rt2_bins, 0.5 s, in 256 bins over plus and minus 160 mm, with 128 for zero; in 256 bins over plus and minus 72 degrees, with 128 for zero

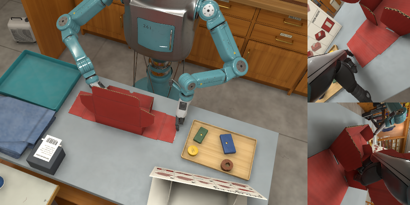R 558 -140 49, 59 2 -81, -2 100 1, 0, tips 14 40 123, 21 53 126, 5 51 125. L 447 248 25, -36 8 -93, -93 -5 35, 96, tips 15 36 106, 17 -131 106, 5 -58 109. Base. Camera 1305 331 1337, -55 -15 -82, -31 95 3

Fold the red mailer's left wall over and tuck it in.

0 128 128 128 128 128 128 254 128 128 128 128 128 128 128 128 128 127 135 121 63 122 131 0 128 128 128 128 128 128 128 137 118 128 128 128
